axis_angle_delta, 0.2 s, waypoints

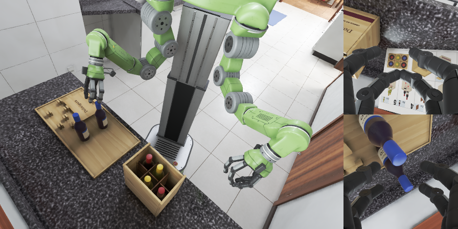R 433 -337 224, 57 12 -81, 48 75 45, 53, tips 19 -35 146, 18 35 147, -18 35 146, -18 -35 146. L 561 336 254, 36 -30 -88, 21 95 -24, 37, tips 18 18 147, 18 -35 147, -18 -5 145, -18 4 145. Base. Camera 890 113 874, -63 -11 -77, -34 93 15

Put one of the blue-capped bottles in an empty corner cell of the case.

right position: 0.0 0.0 -2.0; rotation: -0.64 0.48 0.60 0.4; gripper: 5.3; thumb: 0.0 0.0 0.0; index: 0.0 0.0 0.0; middle: 0.0 0.0 0.0; ring: 0.0 0.0 0.0
left position: 0.0 0.1 0.0; rotation: -0.50 -0.81 0.31 0.3; gripper: 3.7; index: 0.0 0.0 0.0; middle: 0.0 3.0 -2.0; ring: 0.0 -3.0 -2.1
base: 0.0 0.0 0.0
